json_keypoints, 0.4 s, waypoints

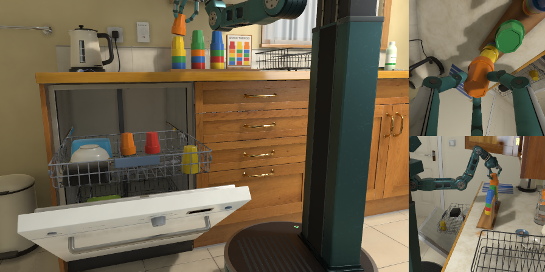R 384 -511 1160, 40 -12 -91, -21 95 -22, 45, tips 0 -30 152, 27 16 152, -27 15 152. Base. Camera 440 983 890, -10 -98 -19, -99 11 -1
{"arm": {"points": [335.2, -495.8, 1268.4, 390.4, -541.4, 1166.8, 376.6, -479.7, 1152.3], "thumb": [0.0, -30.1, 152.0], "index": [26.9, 15.5, 151.8], "middle": [-26.8, 15.5, 151.9]}, "base": [0.0, 0.0, 0.000]}

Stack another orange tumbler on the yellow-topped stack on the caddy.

{"arm": {"points": [366.5, -502.6, 1230.2, 402.7, -536.9, 1118.3, 390.5, -489.1, 1110.8], "thumb": [0.0, -20.0, 148.5], "index": [15.9, 7.5, 147.7], "middle": [-15.8, 5.5, 146.9]}, "base": [0.0, 0.0, -0.001]}
